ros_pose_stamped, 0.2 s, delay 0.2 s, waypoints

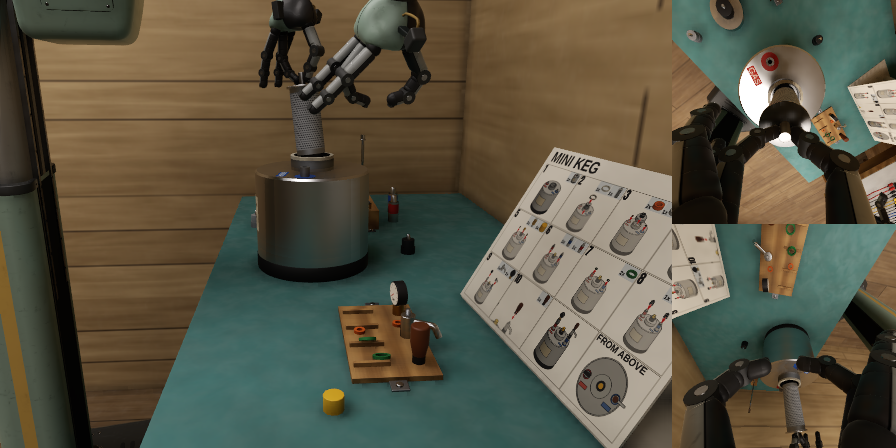R 448 -319 342, -2 33 -94, -100 -6 0, 25, tips 0 -22 129, 23 101 131, 0 21 131, -23 101 131. L 413 13 381, 9 -10 -99, 64 -76 14, 8, tips 0 15 144, 23 -77 145, 0 -11 146, -23 -78 145. Base. Camera 178 -1038 388, 27 92 -28, 96 -28 0
right_pose: {position: {x: 0.4484, y: -0.3193, z: 0.3415}, orientation: {x: -0.717, y: 0.677, z: 0.123, w: 0.113}}
right_gripper: {position: 0.0253}
right_thumb: {thumb_x: 0.0000, thumb_y: -0.0224, thumb_z: 0.1289}
right_index: {index_x: 0.0230, index_y: 0.1008, index_z: 0.1308}
right_middle: {middle_x: 0.0000, middle_y: 0.0205, middle_z: 0.1305}
right_ring: {ring_x: -0.0230, ring_y: 0.1010, ring_z: 0.1307}
left_pose: {position: {x: 0.4128, y: 0.0128, z: 0.3808}, orientation: {x: 0.937, y: 0.342, z: 0.026, w: 0.064}}
left_gripper: {position: 0.0077}
left_thumb: {thumb_x: 0.0000, thumb_y: 0.0146, thumb_z: 0.1445}
left_index: {index_x: 0.0230, index_y: -0.0774, index_z: 0.1450}
left_middle: {middle_x: 0.0000, middle_y: -0.0107, middle_z: 0.1463}
left_ring: {ring_x: -0.0230, ring_y: -0.0782, ring_z: 0.1451}
base: {forward: 0.0000, left: 0.0000, turn_left: 0.000}

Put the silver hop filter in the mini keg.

right_pose: {position: {x: 0.4486, y: -0.3195, z: 0.3414}, orientation: {x: -0.716, y: 0.678, z: 0.123, w: 0.110}}
right_gripper: {position: 0.0256}
right_thumb: {thumb_x: 0.0000, thumb_y: -0.0223, thumb_z: 0.1289}
right_index: {index_x: 0.0230, index_y: 0.1031, index_z: 0.1286}
right_middle: {middle_x: 0.0000, middle_y: 0.0206, middle_z: 0.1304}
right_ring: {ring_x: -0.0230, ring_y: 0.1032, ring_z: 0.1285}
left_pose: {position: {x: 0.4153, y: 0.0101, z: 0.3620}, orientation: {x: 0.938, y: 0.342, z: 0.024, w: 0.059}}
left_gripper: {position: 0.0000}
left_thumb: {thumb_x: 0.0000, thumb_y: 0.0000, thumb_z: 0.1384}
left_index: {index_x: 0.0230, index_y: -0.0771, index_z: 0.1451}
left_middle: {middle_x: 0.0000, middle_y: 0.0122, middle_z: 0.1350}
left_ring: {ring_x: -0.0230, ring_y: -0.0790, ring_z: 0.1443}
base: {forward: 0.0003, left: -0.0008, turn_left: 0.000}
